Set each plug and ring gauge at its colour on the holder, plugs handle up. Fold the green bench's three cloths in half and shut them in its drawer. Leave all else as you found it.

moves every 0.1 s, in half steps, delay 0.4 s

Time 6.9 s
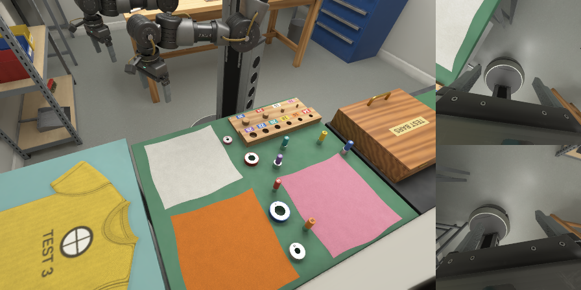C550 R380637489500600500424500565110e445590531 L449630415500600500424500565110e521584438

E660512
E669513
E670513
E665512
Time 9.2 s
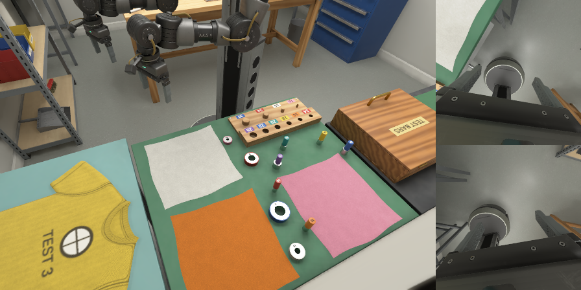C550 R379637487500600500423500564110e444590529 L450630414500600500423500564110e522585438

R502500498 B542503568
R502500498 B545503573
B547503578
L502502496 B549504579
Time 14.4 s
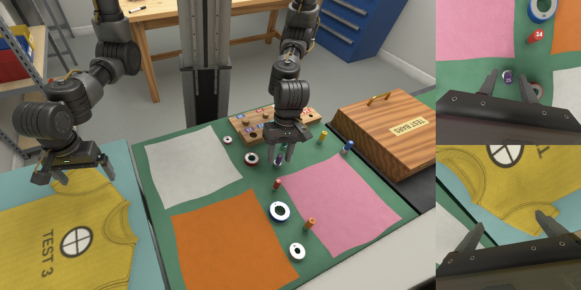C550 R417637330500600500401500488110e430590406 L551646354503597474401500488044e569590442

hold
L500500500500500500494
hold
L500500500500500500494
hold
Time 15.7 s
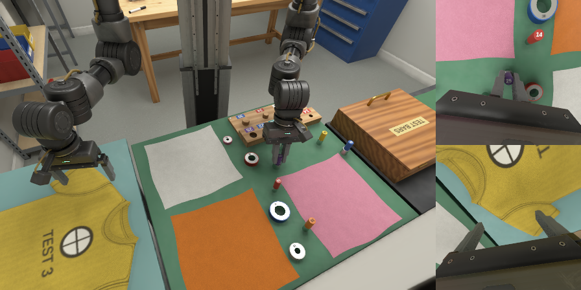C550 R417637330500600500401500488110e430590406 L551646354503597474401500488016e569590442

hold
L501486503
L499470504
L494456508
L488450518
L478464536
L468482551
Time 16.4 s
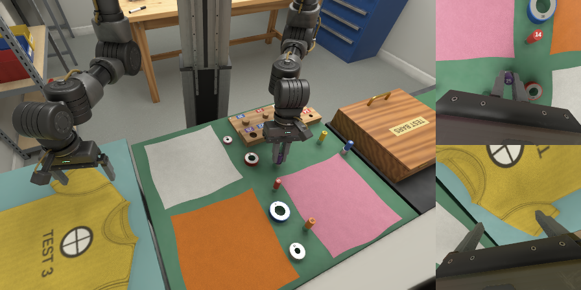C550 R417637330500600500401500488110e430590406 L551643354503597474401500488016e572590441

L461494561
L458498561
L458500561
L461502561
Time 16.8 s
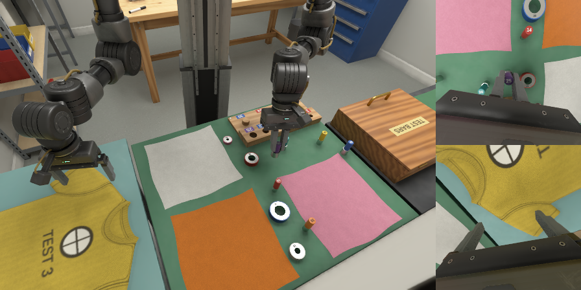C550 R417637330500600500401500488110e430590406 L546635361504597474401500488016e587587438

L467504555
L473506547
L480506537
L486506527
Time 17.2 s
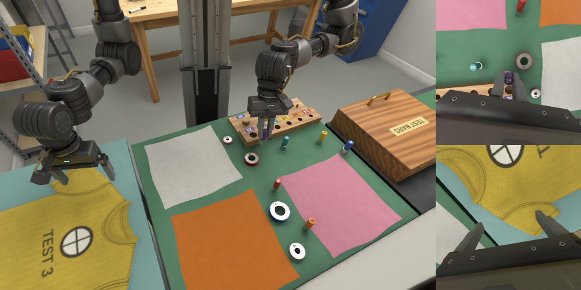C550 R417637330500600500401500488110e430590406 L538636373504596474401501488016e601581427

L493504514
hold
hold
hold
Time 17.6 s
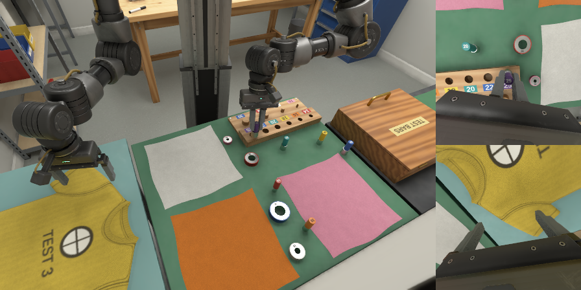C550 R417637330500600500401500488110e430590406 L534637381503597474401500488016e605579419

L501500498
hold
L503502499
hold
L502502501
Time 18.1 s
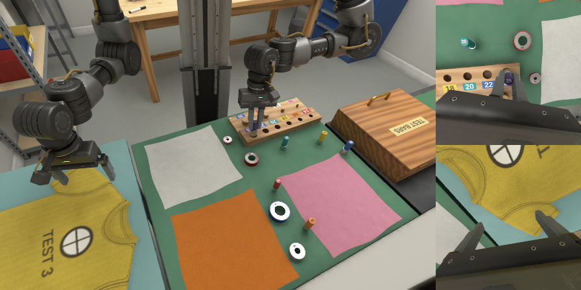C550 R417637330500600500401500488110e430590406 L534637382503597474401500488016e605579419

hold
hold
hold
hold
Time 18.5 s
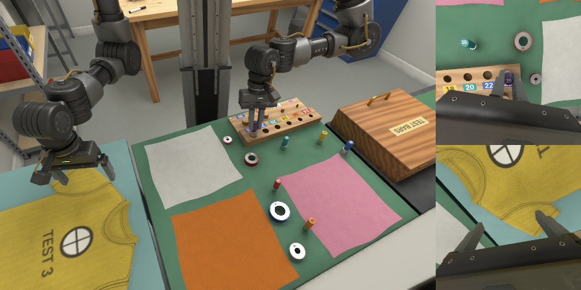C550 R417637330500600500401500488110e430590406 L534638382503597474401500488016e605579420

L499500502
L499502502
L500504500
L500506500
L500506500
L500506500
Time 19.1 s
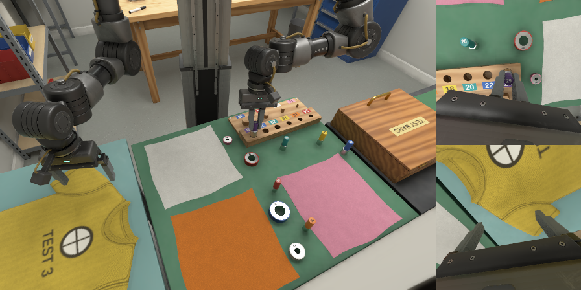C550 R417637330500600500401500488110e430590406 L534638382503597474401500488016e605579420

L500508500
L500510500
L500510500
L500508500
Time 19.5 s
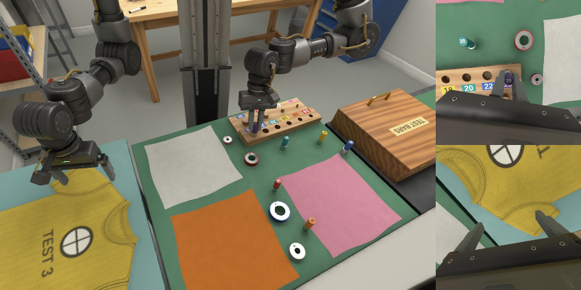C550 R417637330500600500401500488110e430590406 L534639382503597474401500488016e604579421

L500506500
L500504500
hold
hold
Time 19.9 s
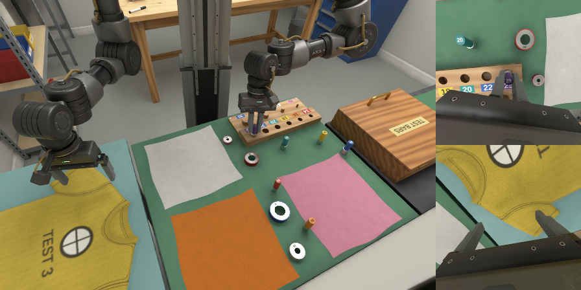C550 R417637330500600500401500488110e430590406 L534642382503597474401500488016e604580422

hold
L500500500500500500518
hold
hold
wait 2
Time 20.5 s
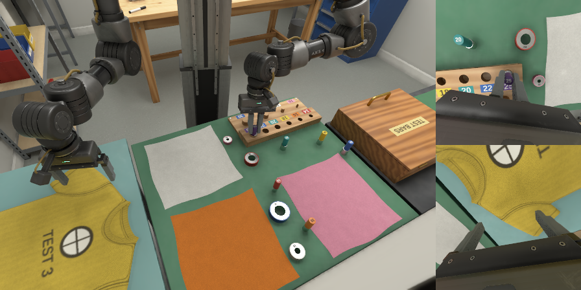C550 R417637330500600500401500488110e430590406 L534642382503597474401500488016e603580423

hold
hold
hold
L500486500
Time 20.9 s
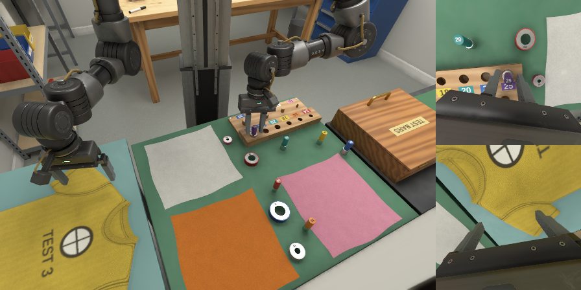C550 R417637330500600500401500488110e430590406 L534642382503597474401500488034e603580423

L501470498
L505456496
L512452493500500500503e517486478
L531466487
L548486482500500500506
L562500484
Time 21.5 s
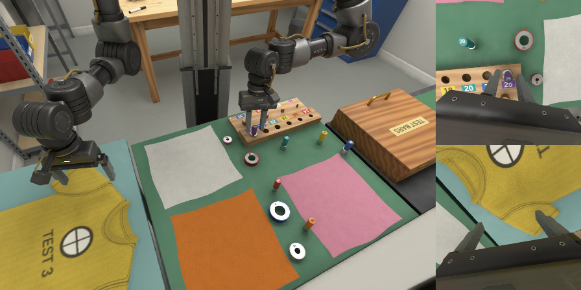C550 R417637330500600500401500488110e430590406 L534638382503597474401500488034e604579421

L564504481
L565506479
L561508478498500499504
L552522477
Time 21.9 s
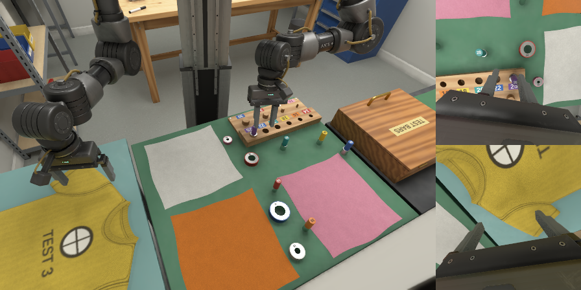C550 R417637330500600500401500488110e430590406 L543632378503597475401500488040e608578429

L542540480497500498500
L527552492
L514552500499498497500
L508542498
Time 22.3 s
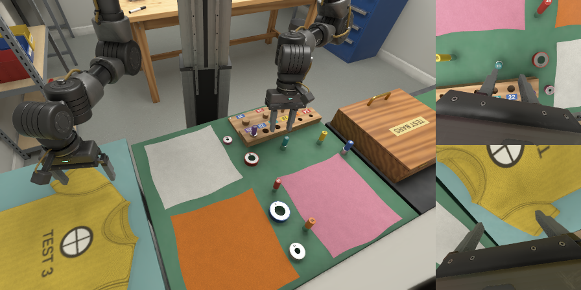C550 R417637330500600500401500488110e430590406 L554633375502597475401499489044e598582447

L507532500
L504518501
hold
Le504502498
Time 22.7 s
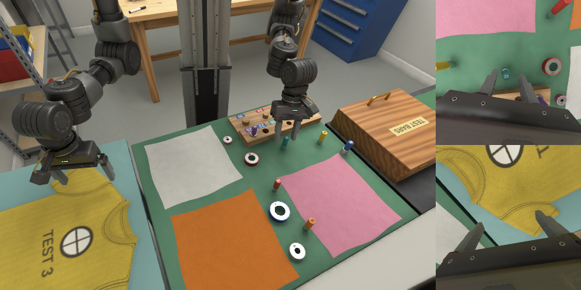C550 R417637330500600500401500488110e430590406 L559643373502597474401499488044e556586462

hold
hold
L502500501500500500494
hold
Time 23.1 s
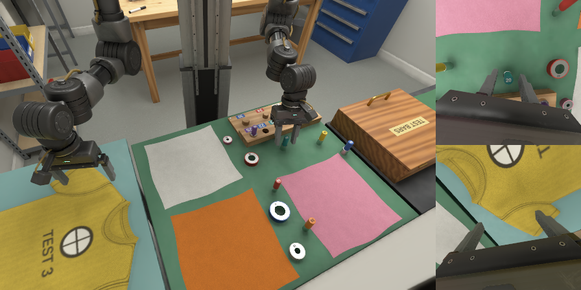C550 R417637330500600500401500488110e430590406 L559646373503597474401500488044e553586462

L500500500500500500494
hold
L500500500500500500494
hold
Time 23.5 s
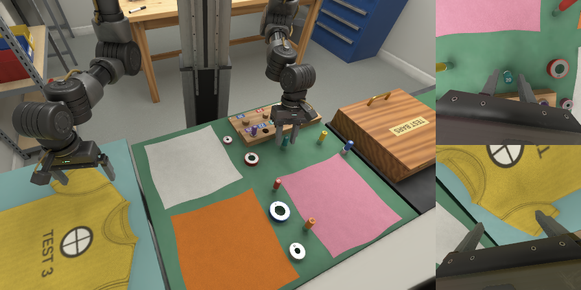C550 R417637330500600500401500488110e430590406 L559646373503596474401500488038e554586462

L500500500500500500494
hold
L500500500500500500494
hold
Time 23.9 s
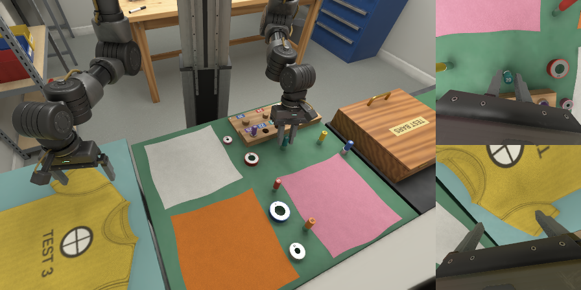C550 R417637330500600500401500488110e430590406 L559646373503596474401500488027e553586463

L500500500500500500494
hold
hold
hold
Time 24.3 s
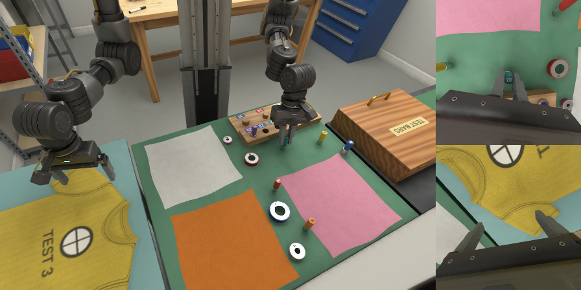C550 R417637330500600500401500488110e430590406 L559646373503596474401500488016e554586462

L499486502
L499470502
L499458504
L499454512
L499466530503502499500
L498482549
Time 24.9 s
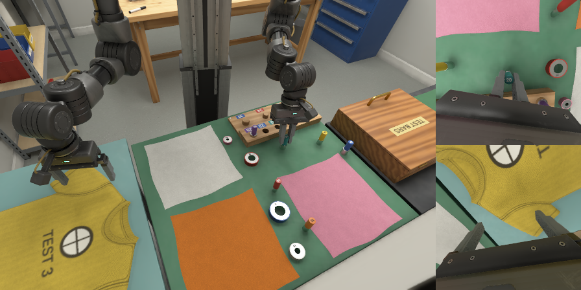C550 R417637330500600500401500488110e430590406 L559643373503596474401500488016e560586462

L495492557502500501500
L491498559e567472504
L491504552e558476496
L494508542e547480488
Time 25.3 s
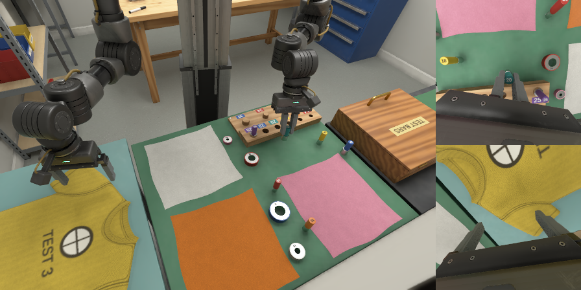C550 R417637330500600500401500488110e430590406 L559636377504597474401501489016e584584458

L494508530e529488489
L497506519e514494493
L496504509e506498499
Le502500501
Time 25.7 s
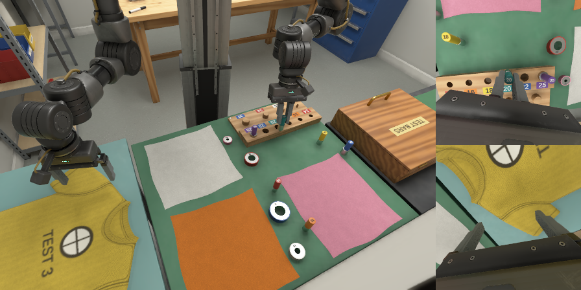C550 R417637330500600500401500488110e430590406 L558637389503597474401500488016e600578458

hold
hold
L502500501
Le494500513
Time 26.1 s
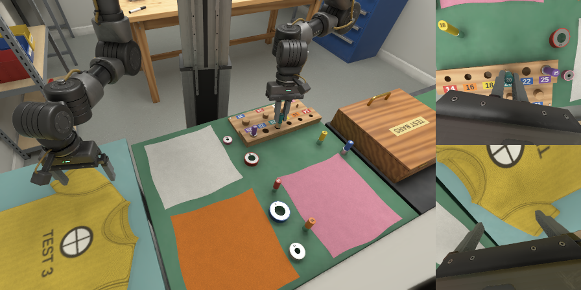C550 R417637330500600500401500488110e430590406 L557638392503597475401500489016e604577457

L499502502
L499504502e486500524
L500506500e483500532
L500506500e481498531
